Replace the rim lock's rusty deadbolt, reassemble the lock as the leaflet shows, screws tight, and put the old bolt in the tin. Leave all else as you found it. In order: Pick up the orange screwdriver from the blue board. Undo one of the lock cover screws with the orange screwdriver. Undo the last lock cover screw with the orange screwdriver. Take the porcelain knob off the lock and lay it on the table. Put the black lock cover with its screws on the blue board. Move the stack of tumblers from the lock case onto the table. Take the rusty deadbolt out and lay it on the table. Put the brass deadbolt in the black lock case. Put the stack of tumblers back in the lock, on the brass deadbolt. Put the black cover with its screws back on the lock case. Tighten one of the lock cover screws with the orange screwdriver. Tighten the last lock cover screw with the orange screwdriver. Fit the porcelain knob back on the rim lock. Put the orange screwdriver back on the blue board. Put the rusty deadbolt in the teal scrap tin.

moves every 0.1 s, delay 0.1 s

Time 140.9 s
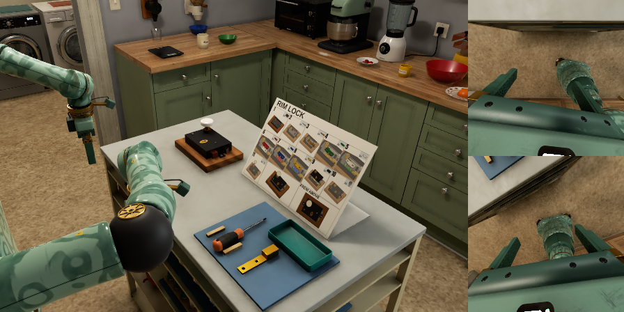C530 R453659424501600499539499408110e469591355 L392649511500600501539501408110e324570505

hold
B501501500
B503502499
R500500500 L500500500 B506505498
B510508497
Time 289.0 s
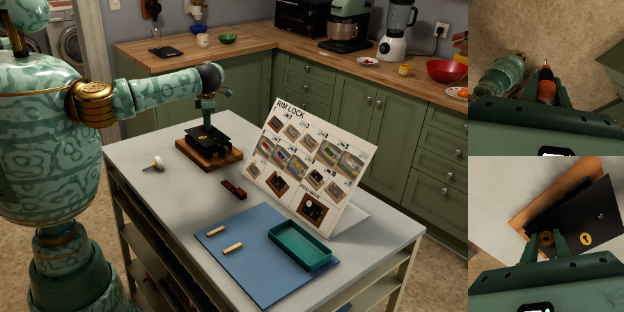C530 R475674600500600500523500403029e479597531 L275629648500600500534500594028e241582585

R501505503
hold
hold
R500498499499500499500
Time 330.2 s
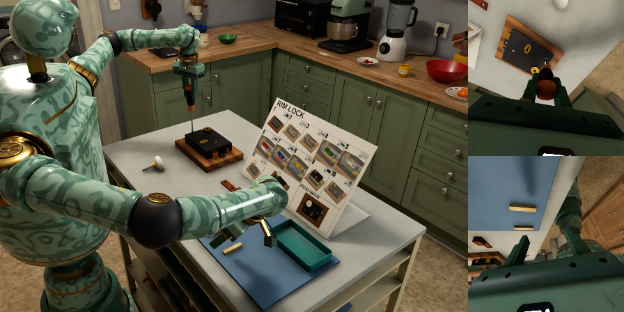C530 R493673444450582529450500413070e468607383 L460638597500600500429500571028e389593608

L499503500500532500500
L499503500500522501500
L500500500500495500500
hold
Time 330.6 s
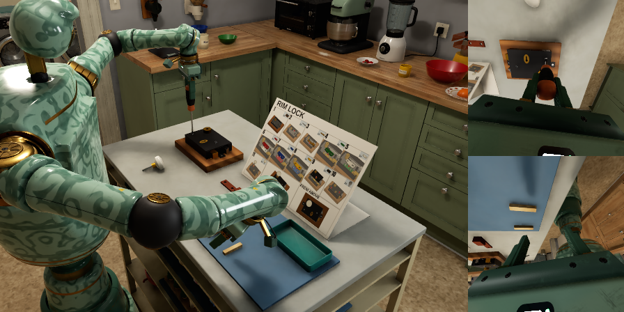C530 R493673444450582529450500413070e468607383 L460638597500600500458500591028e389592608

hold
hold
hold
L500495500
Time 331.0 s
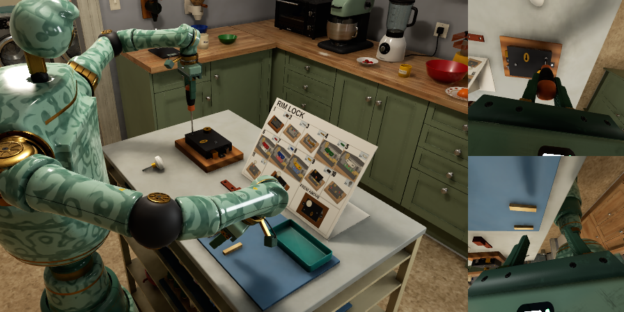C530 R493673444450582529450500413070e468607383 L460638597501600500450500587028e389592608

L500491500500499500500
L500490499500493500500
L501490498500483500500
L504490496500469500500
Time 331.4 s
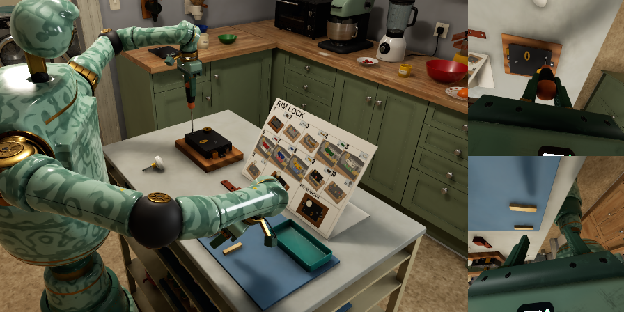C530 R493673444450582529450500413070e468607383 L461635597501600500440500580028e390591607

L507490494500457500500
L509491493500451500500e511484496
L510492492500448500500e510485496
L510494492500447500500e510483495
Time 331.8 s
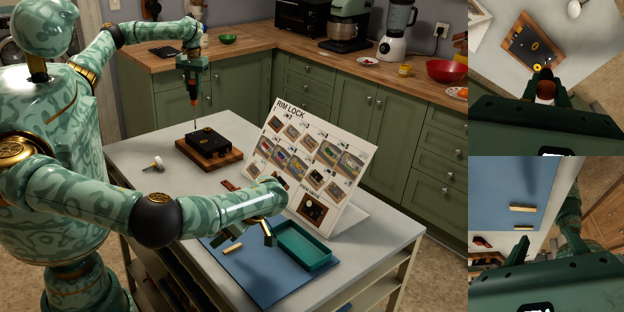C530 R493673444450582529450500413070e468606383 L465631594501600501402500520028e394584606

L510496491500446500500e510482494
L510496491500446500500
L511496491499446500500
L511497490499446500500
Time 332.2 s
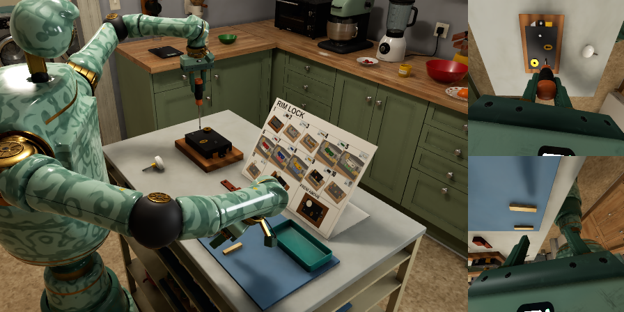C530 R493673444450582529450500413070e468607383 L470630590500600500419500442028e398575603

L511499490500447500500e512479489
L511500491500446501500e513480488
L510500491500446501500e513479486
L511500491500447500500e512479485
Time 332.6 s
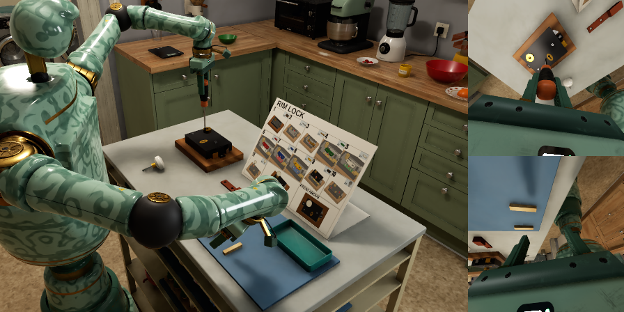C530 R493673444450582529450500413070e468607383 L475630586499600500487500401028e404565597

L511501491500447500500e513479483
L510502491500446500500e514481483
L510503491500446500500e512491489
L510505491500447500500e512500495
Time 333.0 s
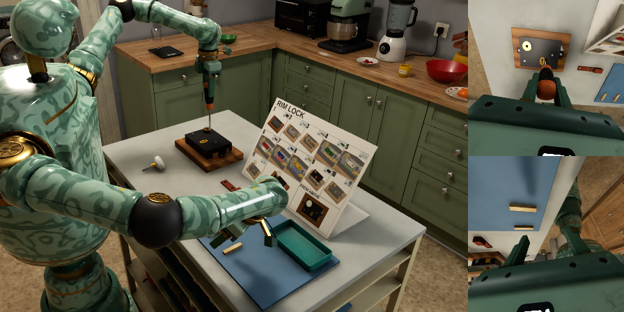C530 R493673444450582529450500413070e468607383 L480631582500600500564500423028e410558590

L509506493500447500500e510506500
L507507495501449500500e508506500
L504508496500453500500e506504499
L502506497500464500500e504500498
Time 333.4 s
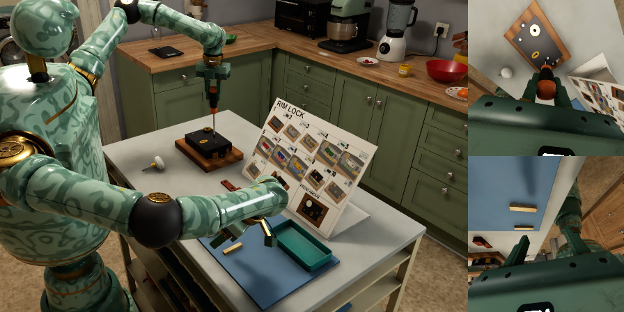C530 R493673444450582529450500413070e468607383 L483634579500600500599500489028e414560590

L500503499500477500500e502501500
L499501500500489500500
L499501500500496500500
hold
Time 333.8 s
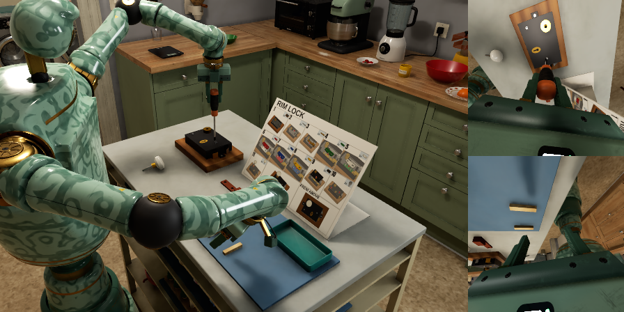C530 R493673444450582529450500413070e468607383 L484635579500600500599500512028e415560590

hold
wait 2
L499498500
hold
hold
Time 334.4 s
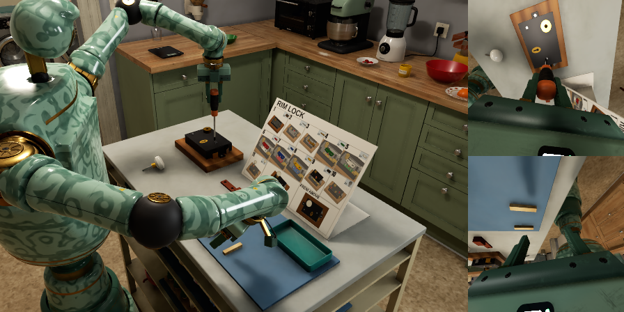C530 R493673444450582529450500413070e468607383 L483635579500600500599500511028e415560589

hold
L500501500
L501503500
L501506499
L500507499500504500500
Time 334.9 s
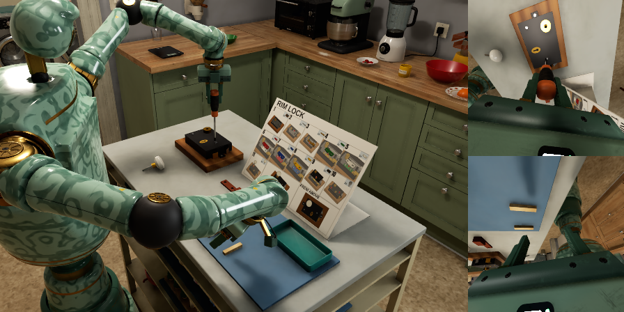C530 R493673444450582529450500413070e468607383 L484637579500600500599500511028e416560589

L499505500500524499500
L499506500499545499500
L500506501499555500500e498522514
L500505501498557500500e498523514
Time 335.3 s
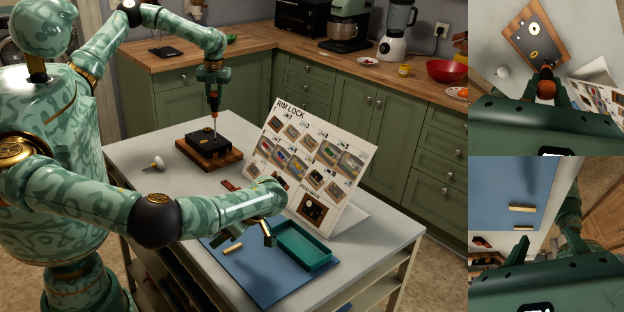C530 R492673444451582529450500413070e468607383 L484637579500600501590501456028e415565593

L499505501498557500500e497521512
L499505501498558499500
L499505500498557500500
L500505500499557500500
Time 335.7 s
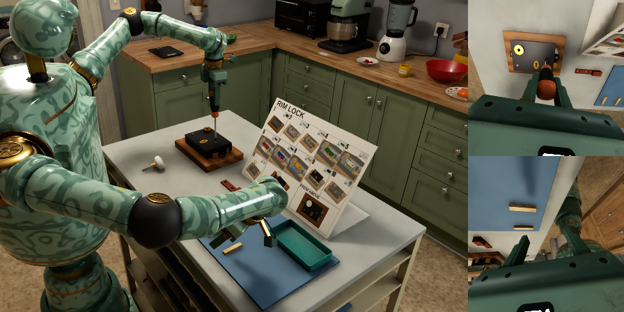C530 R492673444451582529450500413070e468607383 L484637579500600501525501403028e414572596

L499505500499557500500e499517507
L499505500498557500500e499518507
L499505501498557501500e500514505
L499505500499558501500e501513504
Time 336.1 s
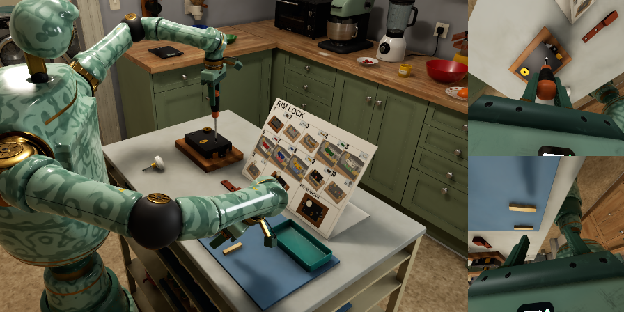C530 R493673444451582529450500413070e468607383 L484637580500600501443501418028e414578598

L499505500499557500500e500509503
L500504501499557500500e501505501
L500503500500557500500e501502500
L500503500500557500500
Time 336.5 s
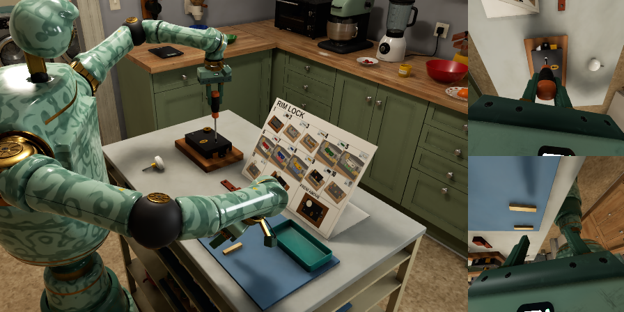C530 R492673444450582529450500413070e468607383 L484637580500600500401500490028e414580599

L500504500499557500500e500500500
L500504500499557500500
L499503499500557500500e500500500
L499503499500557500500
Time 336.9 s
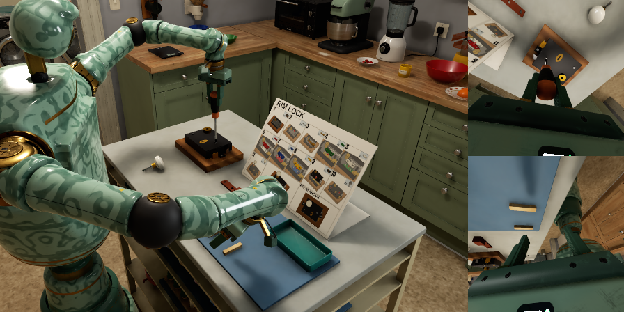C530 R493673444450582529450500413070e468607383 L484638579500600501428500569028e415580599

L499503499499557500500e500500500
L499503500499553500500
L499503500499533500500
hold
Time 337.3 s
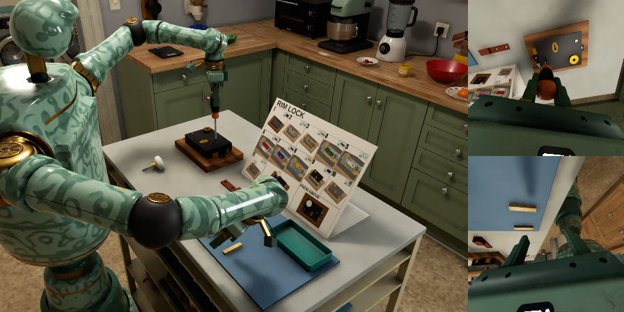C530 R493673444450582529450500413070e468607383 L484638579501600500490500600028e414580599

L499503500500502501500
hold
hold
L500499500499496501500
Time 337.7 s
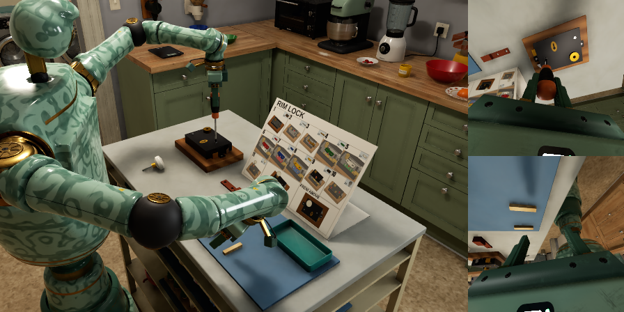C530 R493673444450582529450500413070e468607383 L484638579501600501492499600028e415580599

L500497501499489501500
L500497501500471500500
L499498500501452500500
L499498500501445501500
